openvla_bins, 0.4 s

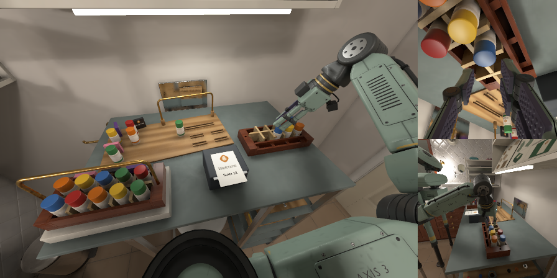R 267 -67 513, -41 56 72, -31 65 -69, 33. Base. Head -8 43. Camera 418, 0 -73 -68

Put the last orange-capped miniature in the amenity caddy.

64 127 126 123 141 133 83 128 128 128 128 128
